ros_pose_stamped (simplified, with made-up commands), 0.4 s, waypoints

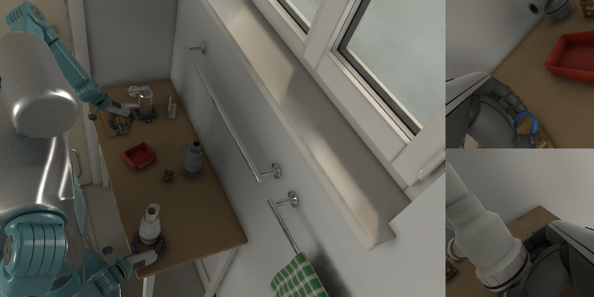R 337 -59 780, 35 88 -31, 93 -37 0, 51, tips 15 12 124, 21 78 125, 4 79 126. L 316 416 809, 0 1 -100, -100 -1 0, 33, tips 15 -22 124, 21 -70 126, 4 -71 125. Base. Camera 184 -605 1949, 34 56 -76, 93 -31 19
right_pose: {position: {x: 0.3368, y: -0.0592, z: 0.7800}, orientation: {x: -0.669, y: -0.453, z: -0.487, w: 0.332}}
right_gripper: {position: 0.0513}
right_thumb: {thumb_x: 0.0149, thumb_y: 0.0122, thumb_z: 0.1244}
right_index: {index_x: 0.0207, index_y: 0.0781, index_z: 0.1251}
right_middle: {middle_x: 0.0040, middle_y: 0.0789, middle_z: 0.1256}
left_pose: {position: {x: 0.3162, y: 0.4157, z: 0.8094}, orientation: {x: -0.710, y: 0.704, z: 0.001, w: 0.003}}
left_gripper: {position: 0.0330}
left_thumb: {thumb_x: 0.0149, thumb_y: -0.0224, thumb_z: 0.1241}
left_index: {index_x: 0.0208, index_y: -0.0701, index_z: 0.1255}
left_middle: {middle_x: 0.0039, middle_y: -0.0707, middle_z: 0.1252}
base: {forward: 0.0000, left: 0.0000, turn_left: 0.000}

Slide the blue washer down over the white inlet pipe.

right_pose: {position: {x: 0.3373, y: -0.0591, z: 0.7796}, orientation: {x: -0.669, y: -0.453, z: -0.487, w: 0.331}}
right_gripper: {position: 0.0365}
right_thumb: {thumb_x: 0.0173, thumb_y: 0.0531, thumb_z: 0.1125}
right_index: {index_x: 0.0201, index_y: 0.0524, index_z: 0.1188}
right_middle: {middle_x: 0.0044, middle_y: 0.0659, middle_z: 0.1226}
left_pose: {position: {x: 0.3502, y: 0.3289, z: 0.8409}, orientation: {x: -0.592, y: 0.806, z: 0.002, w: -0.001}}
left_gripper: {position: 0.0185}
left_thumb: {thumb_x: 0.0162, thumb_y: -0.0372, thumb_z: 0.1211}
left_index: {index_x: 0.0203, index_y: -0.0607, index_z: 0.1234}
left_middle: {middle_x: 0.0043, middle_y: -0.0650, middle_z: 0.1236}
